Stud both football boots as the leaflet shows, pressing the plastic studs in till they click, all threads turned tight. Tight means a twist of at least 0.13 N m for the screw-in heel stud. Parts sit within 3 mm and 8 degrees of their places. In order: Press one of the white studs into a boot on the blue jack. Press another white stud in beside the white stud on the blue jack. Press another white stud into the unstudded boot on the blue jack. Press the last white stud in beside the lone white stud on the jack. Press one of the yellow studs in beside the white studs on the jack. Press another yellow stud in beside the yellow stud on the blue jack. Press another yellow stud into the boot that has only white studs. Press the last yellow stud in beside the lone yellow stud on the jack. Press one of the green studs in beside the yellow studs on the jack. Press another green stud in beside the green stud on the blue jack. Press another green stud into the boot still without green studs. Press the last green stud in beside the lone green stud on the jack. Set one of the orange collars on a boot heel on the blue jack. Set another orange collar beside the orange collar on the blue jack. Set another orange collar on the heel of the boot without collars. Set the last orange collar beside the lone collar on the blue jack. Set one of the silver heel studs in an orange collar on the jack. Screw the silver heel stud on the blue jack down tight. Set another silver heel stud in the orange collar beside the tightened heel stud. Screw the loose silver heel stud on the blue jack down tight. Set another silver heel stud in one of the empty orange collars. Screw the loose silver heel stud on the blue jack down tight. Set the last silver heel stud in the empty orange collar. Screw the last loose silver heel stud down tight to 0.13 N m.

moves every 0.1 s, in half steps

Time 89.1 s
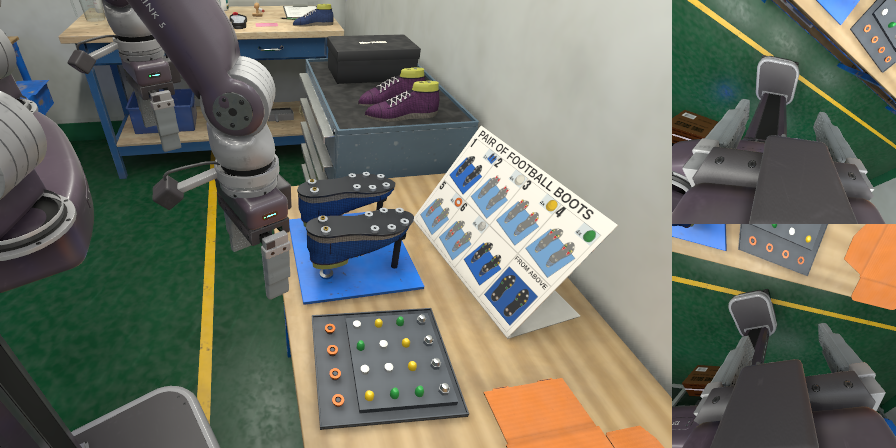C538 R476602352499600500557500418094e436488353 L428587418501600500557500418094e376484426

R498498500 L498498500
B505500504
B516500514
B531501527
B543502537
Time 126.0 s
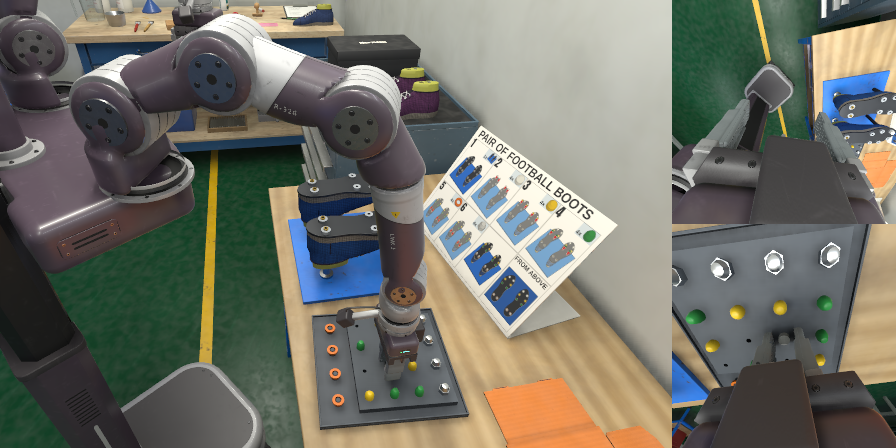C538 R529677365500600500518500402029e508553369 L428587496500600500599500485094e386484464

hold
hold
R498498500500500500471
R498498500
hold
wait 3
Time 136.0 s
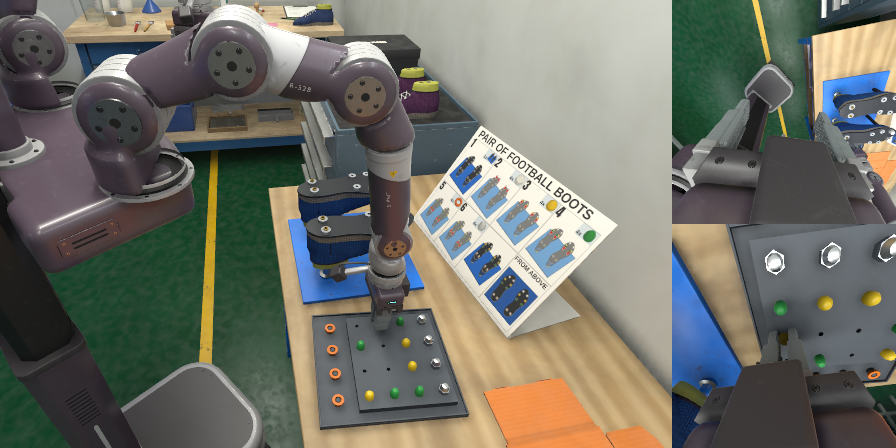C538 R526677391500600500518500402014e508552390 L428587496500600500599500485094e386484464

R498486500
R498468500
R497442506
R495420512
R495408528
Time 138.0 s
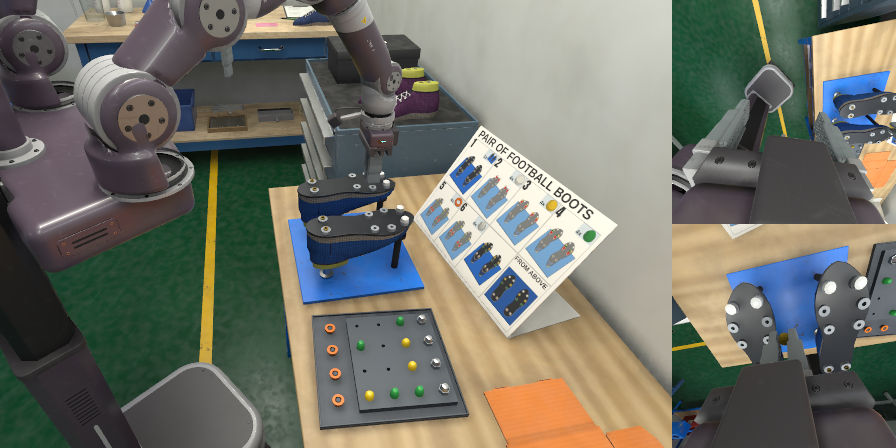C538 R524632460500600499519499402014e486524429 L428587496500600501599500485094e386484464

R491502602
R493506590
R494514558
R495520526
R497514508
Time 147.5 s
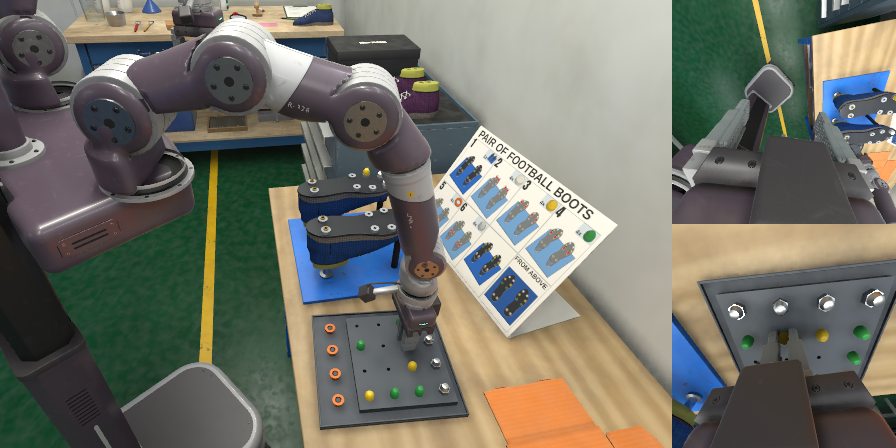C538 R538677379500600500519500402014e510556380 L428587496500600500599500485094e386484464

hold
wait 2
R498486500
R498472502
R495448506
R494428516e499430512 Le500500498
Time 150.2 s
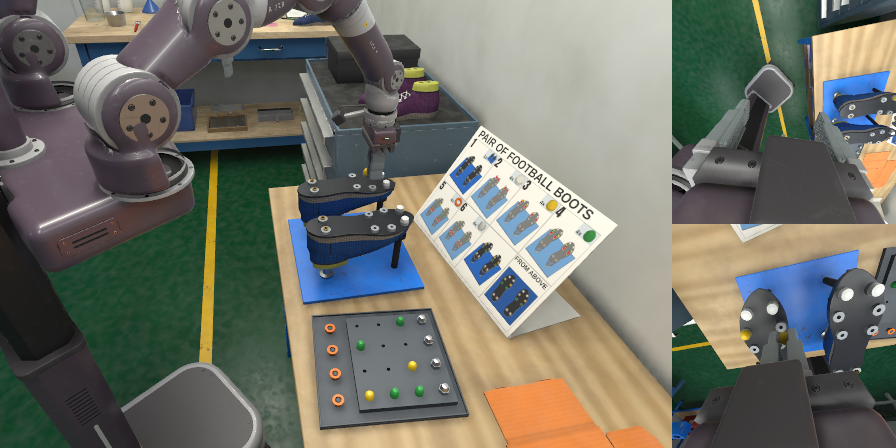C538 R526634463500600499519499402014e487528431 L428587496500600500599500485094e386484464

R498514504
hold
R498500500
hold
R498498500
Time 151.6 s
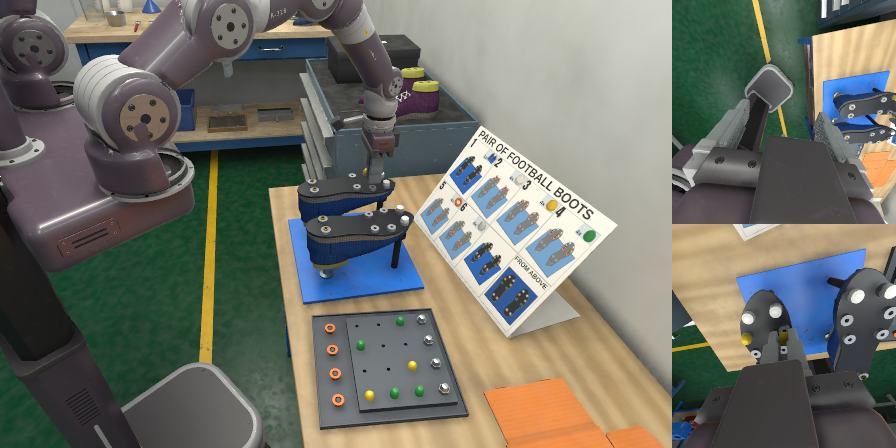C538 R526638464500600500519500402014e488530432 L428587496500600500599500485094e386484464

R498518498
R498512500
R498510500
R498508498
R498504498
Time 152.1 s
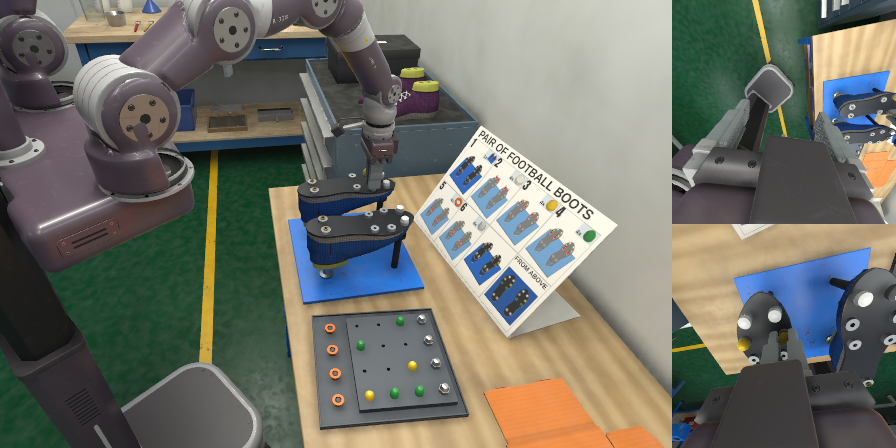C538 R526641464500600500519500402014e489533432 L428587496500600500599500485094e386484464

hold
hold
R498508498
R498516498
R498522498
R498526500
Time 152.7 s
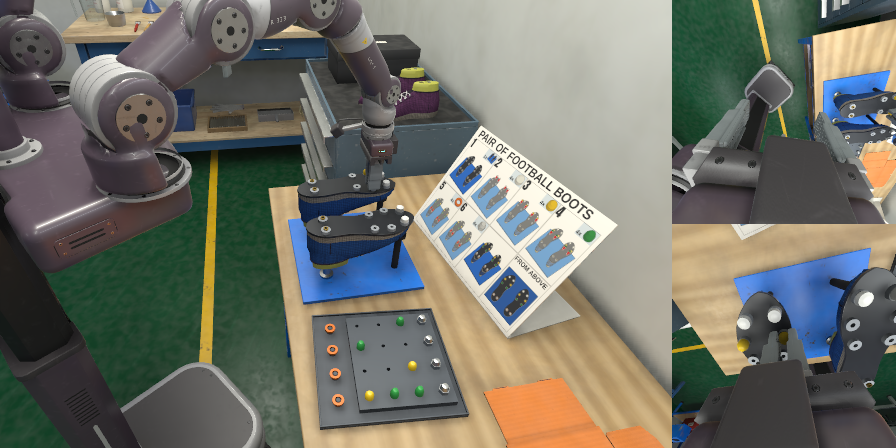C538 R525641464501600500519500402014e489534432 L427587496501600501599499485094e386484464

R498528500
hold
hold
hold
R498508500
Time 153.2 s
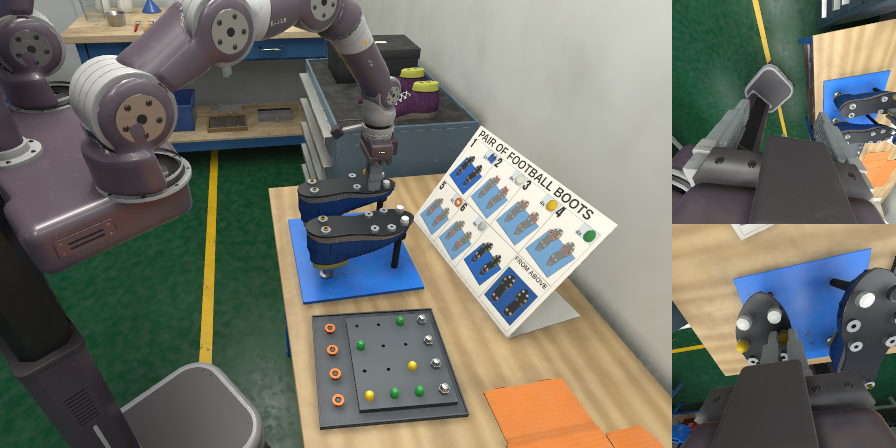C538 R526642464501600500519500402014e489534433 L427587496501600501599499485094e386484464

R498494500
R498492500
hold
hold
hold
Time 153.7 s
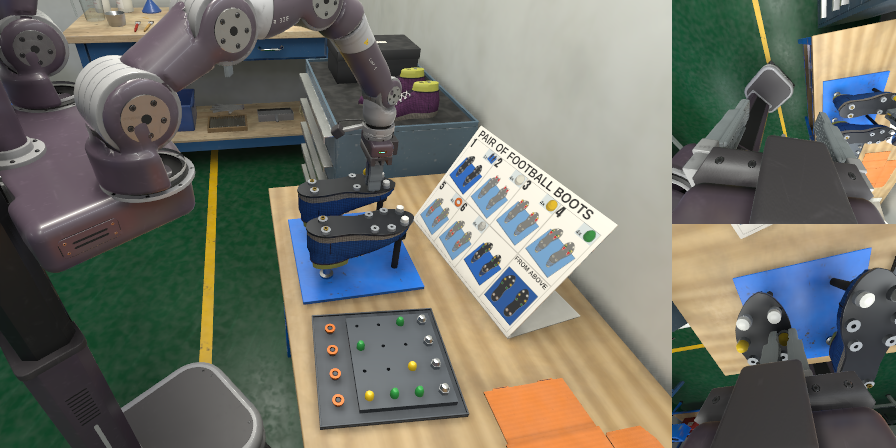C538 R526642464500600500519500402014e489534432 L428587496500600500599500485094e386484464

R498490500500502500515
hold
hold
R496500498
R498498498
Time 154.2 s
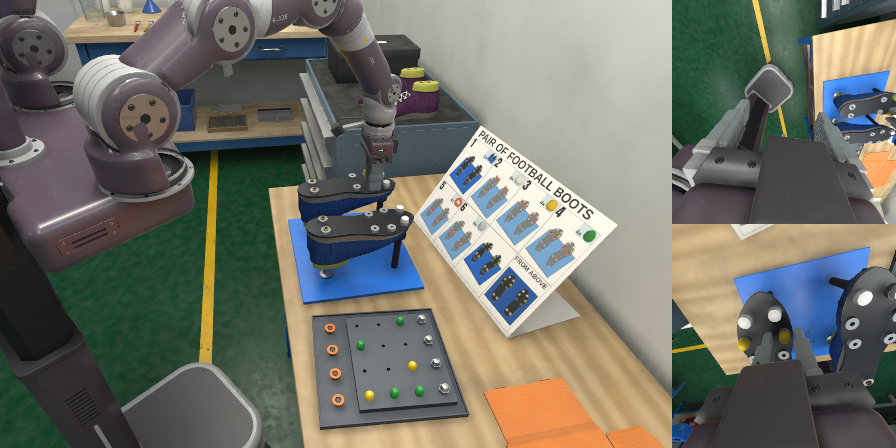C538 R525641464500600500518500402029e488533432 L428587496500600500599500485094e386484464

R498488498
R499474494
R501464470
R506462442
R513476417
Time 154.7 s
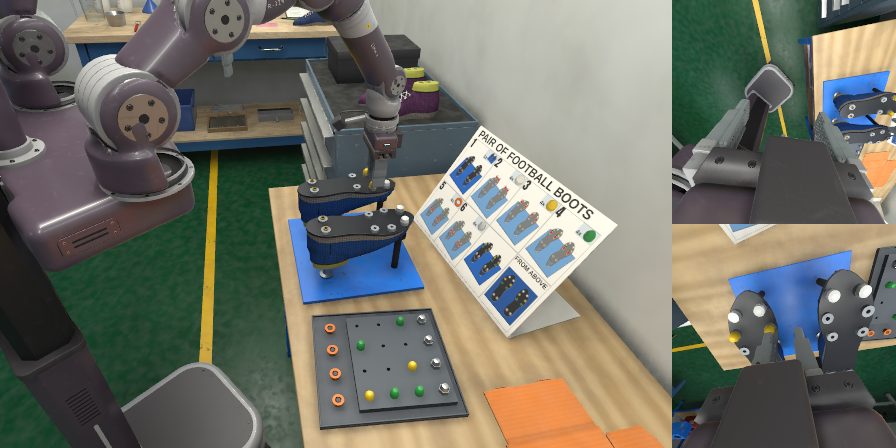C538 R527633456500600500518500402029e488526428 L428587496500600500599500485094e386484464

R516490399
R515496391
R515498391
R515498391
R516500389
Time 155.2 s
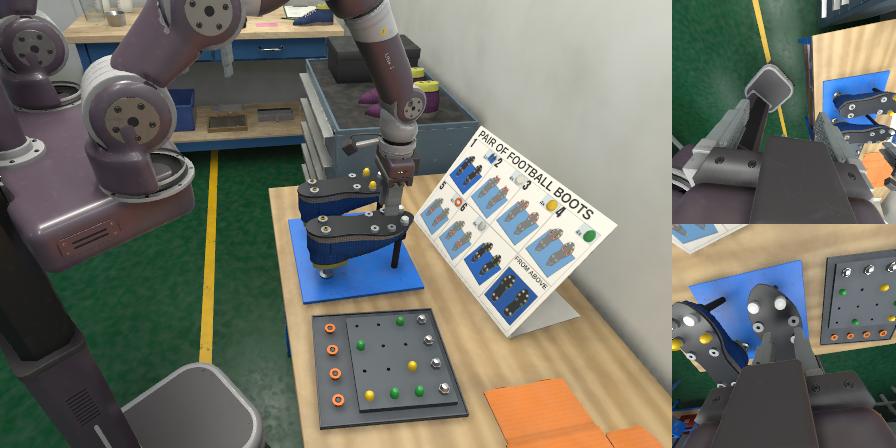C538 R531633427500600501518501402029e493519412 L428587496500600500599500485094e386484464

R515506391
R515514391498498500500
R515528397
R514540401
R514552405
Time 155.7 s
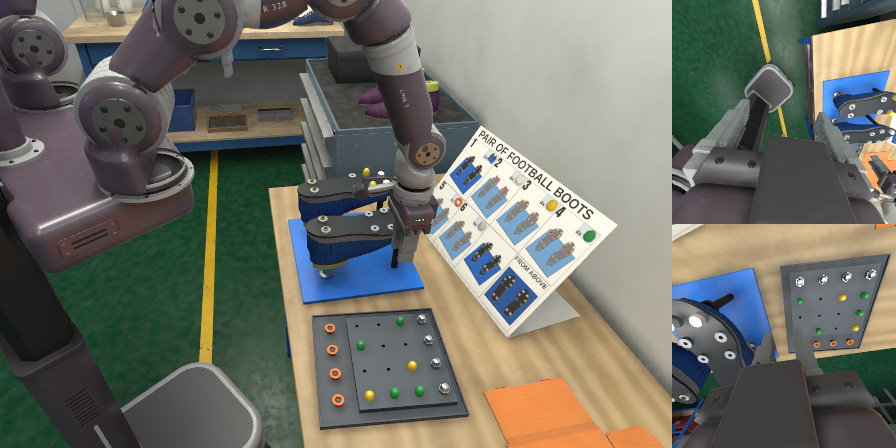C538 R535640399499600501519501402029e499521395 L428587496500600500599500485094e386484464

R511560409
R511562411
R511562411
R511560411
R511562415
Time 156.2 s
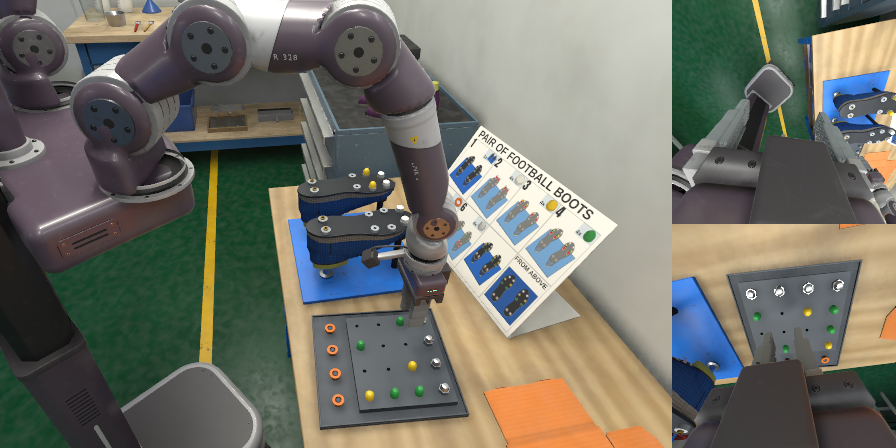C538 R538657375499600501519501402029e506535380 L428587496500600500599500485094e386484464

R509566429
R508566446
R503554470
R501536490
R498518498
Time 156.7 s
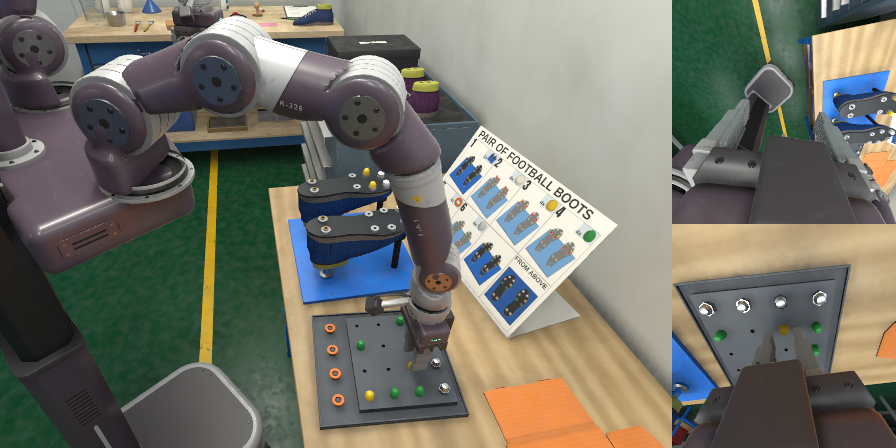C538 R540671366499600500519500402029e509550371 L428587496500600500599500485094e386484464

hold
hold
hold
hold
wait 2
R498508502
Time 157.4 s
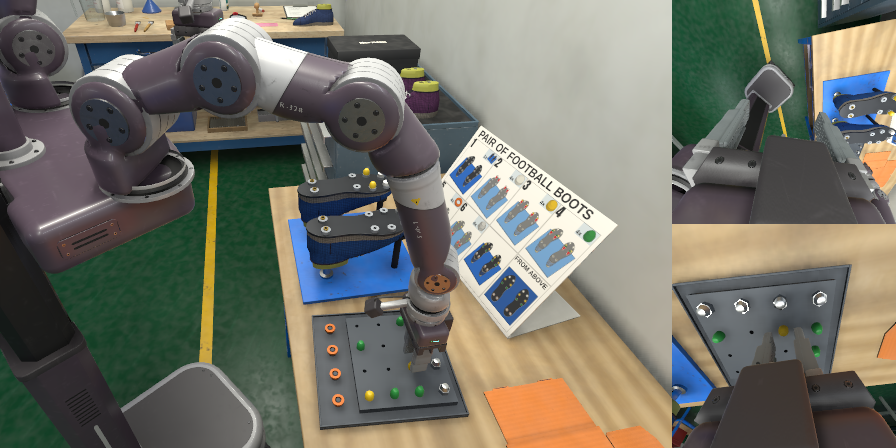C538 R540672366500600500519500402029e509551371 L428587496500600500599500485094e386484464

R498520502
R498524500
R496522500
R498514500500500498500
hold
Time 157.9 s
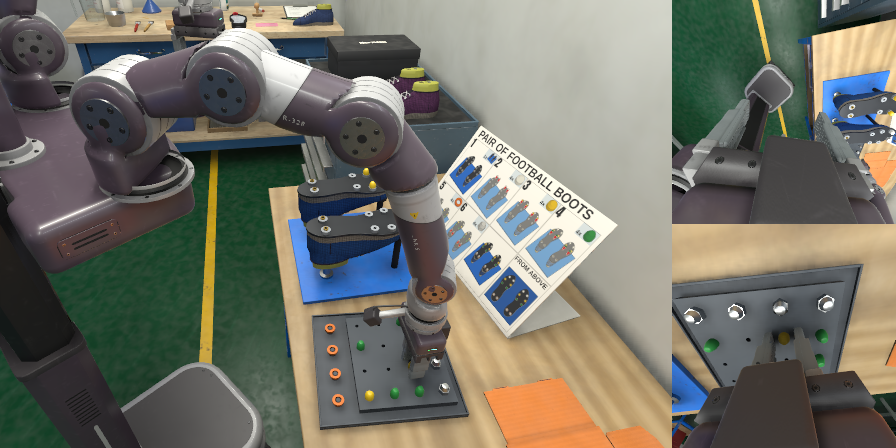C538 R540677366500600500519500402029e509557371 L428587496500600500599500485094e386484464

hold
hold
R498496500500500500471
hold
R498498500
hold
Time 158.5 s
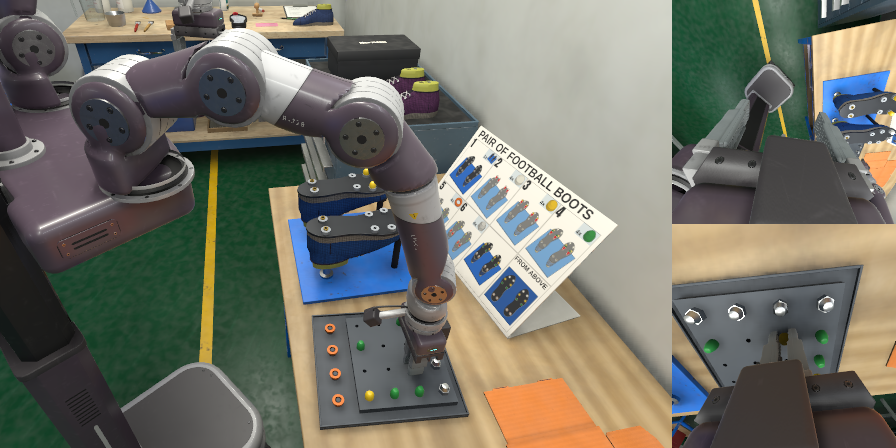C538 R540677366500600500519500402014e509557371 L428587496500600500599500485094e386484464

hold
hold
R496486500
R496472502
R497448508
R496430516
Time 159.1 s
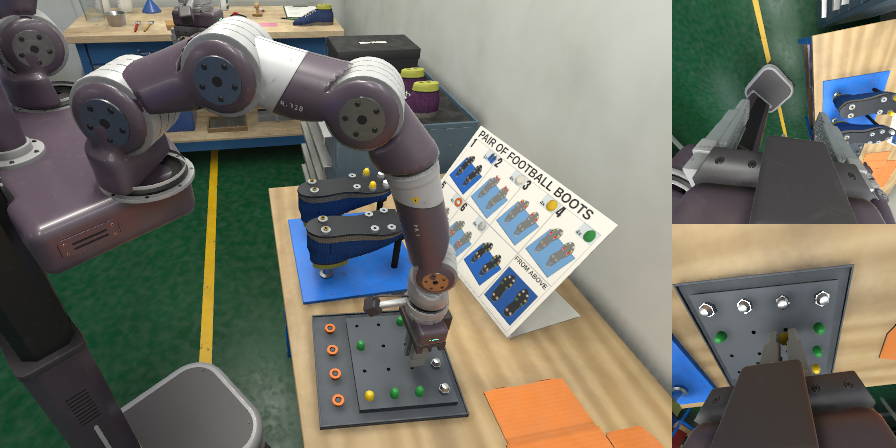C538 R540670367500600500519500402014e509551372 L428587496500600501599500485094e386484464

R492426539
R487428563
R486432575
R488434579
R486436581
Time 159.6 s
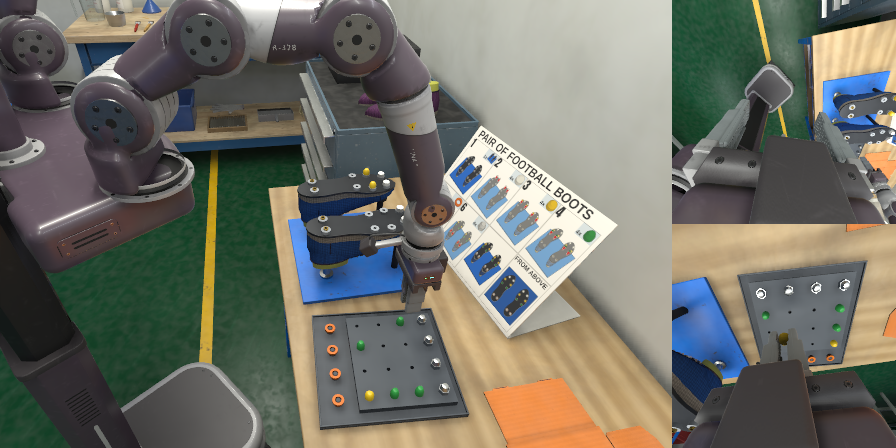C538 R537651384500600499519499402014e505533383 L428587496500600500599500485094e386484464

R486436581
R486436581
R486436581
R487440585
R485450589
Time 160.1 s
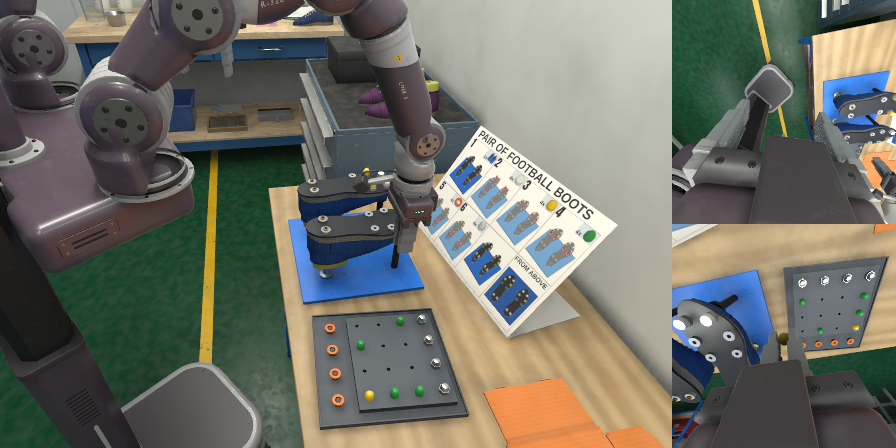C538 R535635406500600499519499402014e498520397 L428587496500600501599500485094e386484464

R484464593
R484476597
R484488601
R484496601
R485506591
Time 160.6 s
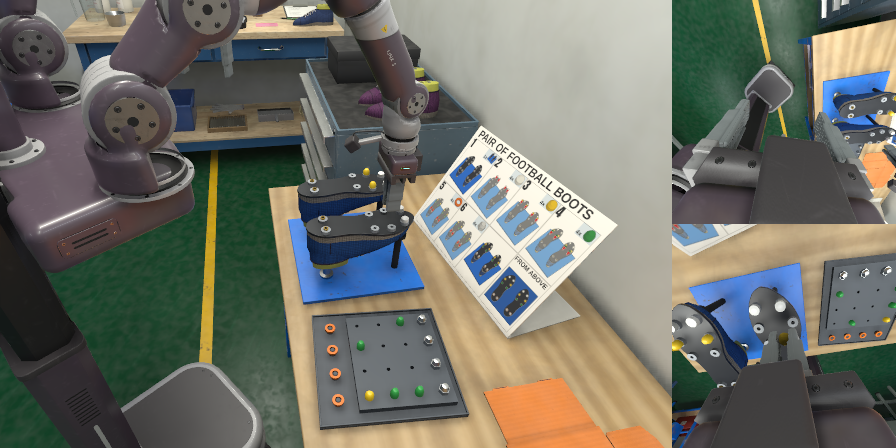C538 R531632432500600499519499402014e493519412 L428587496500600501599500485094e386484464

R488512577
R491518547
R494522519
R498514504
hold
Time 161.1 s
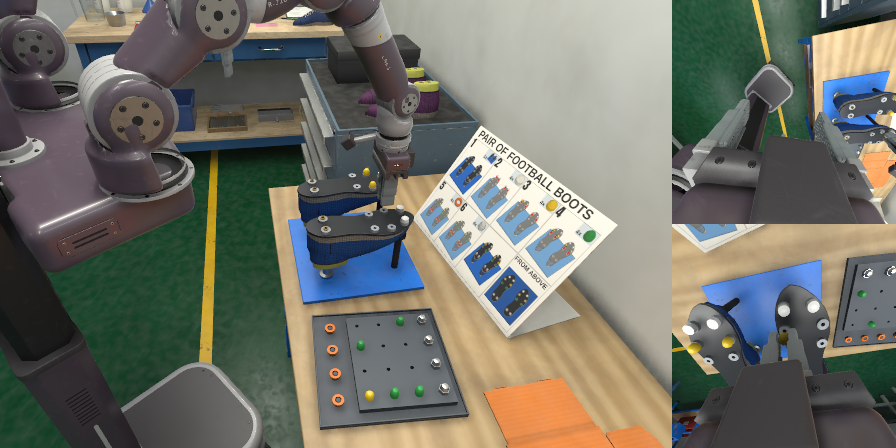C538 R531636441500600500519500402014e492524419 L428587496500600500599500485094e386484464

hold
hold
hold
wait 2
R496510500
R496520498
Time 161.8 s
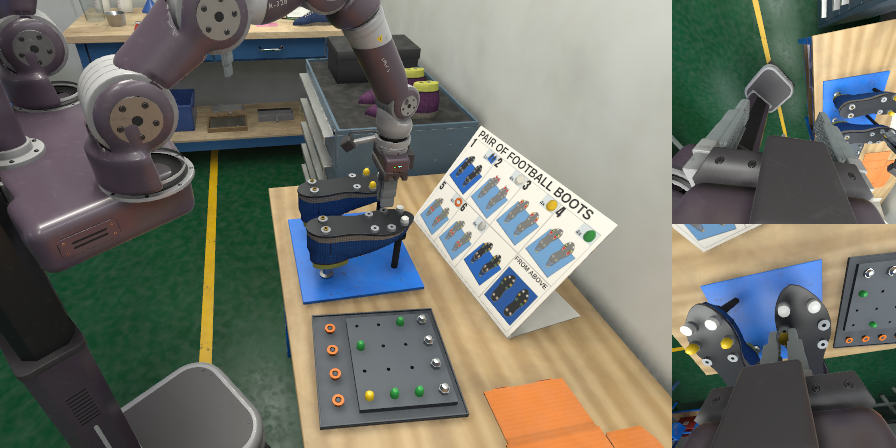C538 R530638441500600500519500402014e493525419 L428587496500600500599500485094e386484464

R496518498
R498512500
R498508500
R498506500
hold
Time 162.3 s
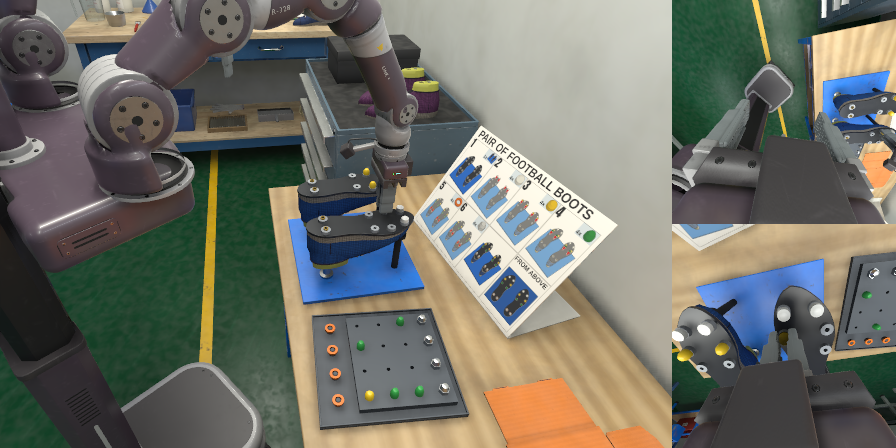C538 R530641441500600500519500402014e494527420 L428587496500600500599500485094e386484464

hold
hold
R498508500
R498514500
R498520500
R498526500
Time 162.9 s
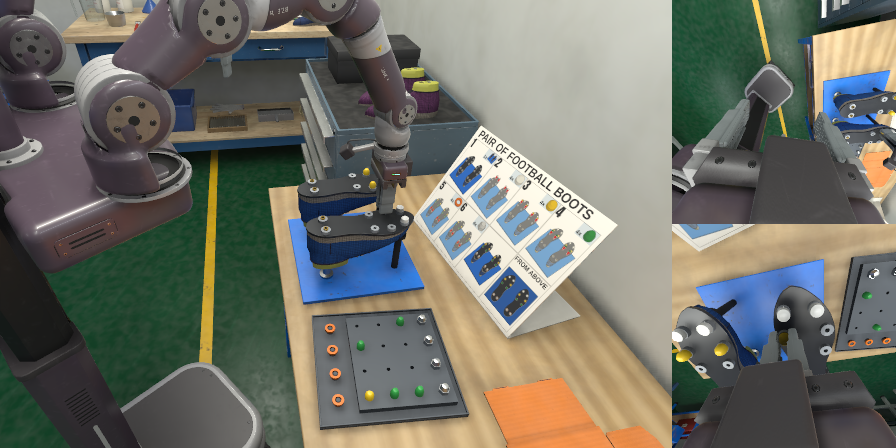C538 R530641441501600500519500402014e494528420 L427587496501600501599499485094e386484464

hold
R498524500
hold
hold
R498508500
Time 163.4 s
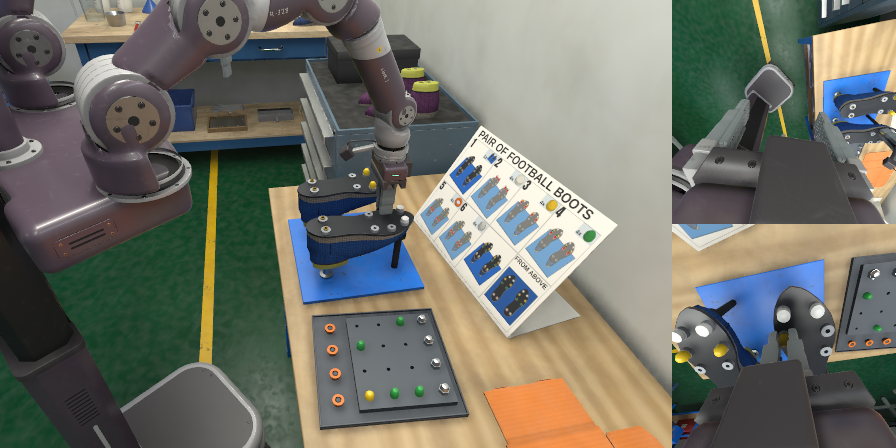C538 R530642441501600500520500402014e494529420 L427587496501600501599500485094e386484464

R498496500
R498492500
hold
hold
R498492500502500498515
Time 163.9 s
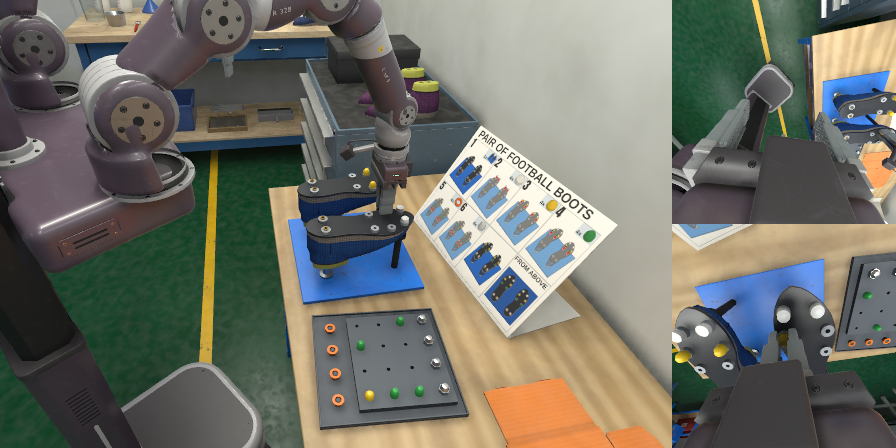C538 R530642441500600500520500402014e494528420 L428587496500600500599500485094e386484464

hold
R498492500500500500500
hold
R498498500
R498486500
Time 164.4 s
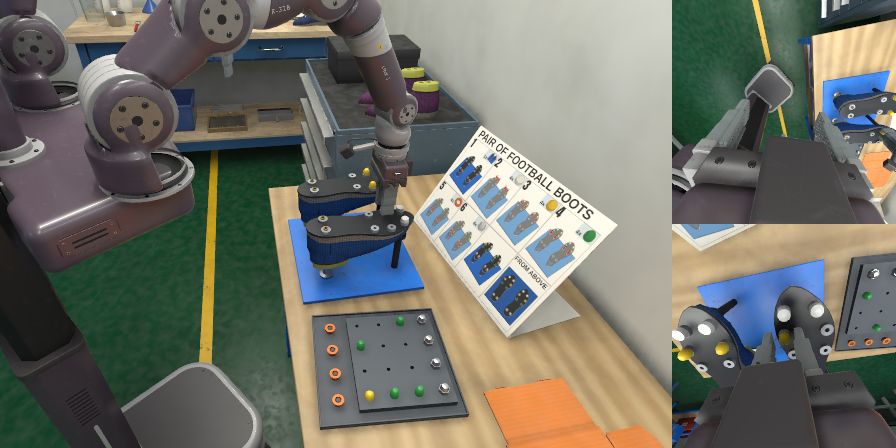C538 R530640441500600500520500402029e494527420 L428587496500600500599500485094e386484464

R497472494
R493464469
R490462441
R489474414
R487492396
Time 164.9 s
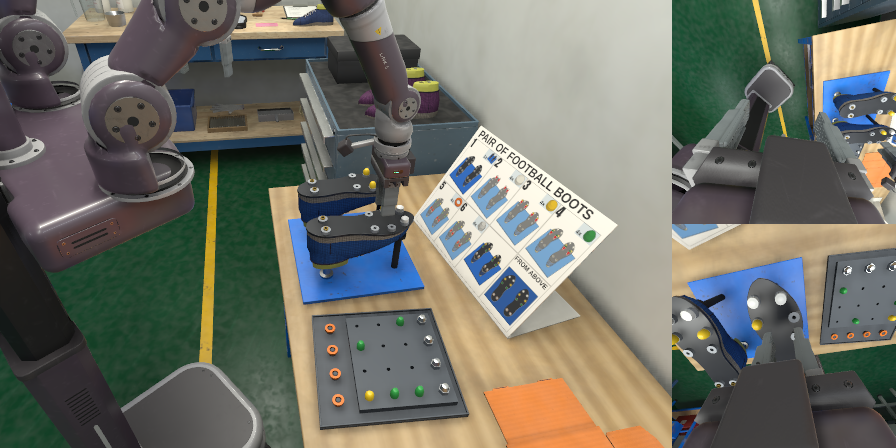C538 R528633427501600501520501402029e492518412 L428587496500600500599500485094e386484464

R485502388
R485510390
R487522392
R487532396498502500500e526510442 Le498500500
R485542396
